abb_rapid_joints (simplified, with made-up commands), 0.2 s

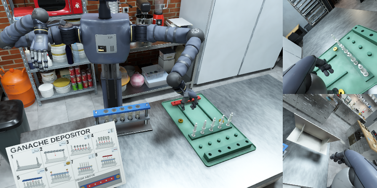R joints 87 73 -44 137 -92 103 -120, 379 -271 402, 0 0 -100, 100 0 0, 96, tips 15 -12 123, 21 106 124, 4 106 125, -13 107 122, -28 104 102. L joints 107 59 -127 101 73 -97 144, 478 444 160, 0 0 -100, 23 -97 0, 38, tips 15 -21 124, 24 -74 126, 6 -74 125, -10 -40 66, -21 -40 59. Torso joints 829. Base. Camera 1329 91 914, -79 9 -60, 9 100 2
T_ROB_R: MoveAbsJ [87.2,72.7,-43.7,137.2,-91.8,103.3,-120.3], v10, fine, tool0;
T_ROB_R: g_MoveTo 96.0;
T_ROB_R: Set_thumb [14.9,-12.1,123.1];
T_ROB_R: Set_index [21.1,105.7,124.2];
T_ROB_R: Set_middle [3.9,106.3,125.3];
T_ROB_R: Set_ring [-12.6,106.7,121.6];
T_ROB_R: Set_little [-28.2,104.4,102.2];
T_ROB_L: MoveAbsJ [107.2,58.9,-126.6,100.5,73.0,-97.2,144.4], v10, fine, tool0;
T_ROB_L: g_MoveTo 38.0;
T_ROB_L: Set_thumb [15.0,-20.7,123.9];
T_ROB_L: Set_index [23.6,-73.5,125.6];
T_ROB_L: Set_middle [6.2,-73.9,125.1];
T_ROB_L: Set_ring [-9.9,-40.0,66.3];
T_ROB_L: Set_little [-21.5,-39.5,59.3];
Set_torso [829.4];
Set_base [0.0,0.0,0.0];

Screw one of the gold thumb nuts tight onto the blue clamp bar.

T_ROB_R: MoveAbsJ [87.1,72.8,-43.7,137.2,-91.8,103.2,-120.4], v10, fine, tool0;
T_ROB_R: Set_thumb [14.9,-12.0,123.1];
T_ROB_L: MoveAbsJ [107.9,62.3,-126.7,106.3,67.1,-95.5,138.9], v150, fine, tool0;
T_ROB_L: g_MoveTo 38.5;
T_ROB_L: Set_thumb [14.8,-19.9,124.3];
T_ROB_L: Set_index [23.6,-73.5,125.2];
T_ROB_L: Set_middle [6.3,-74.2,125.2];
T_ROB_L: Set_ring [-9.8,-40.0,65.8];
T_ROB_L: Set_little [-21.3,-39.5,59.3];
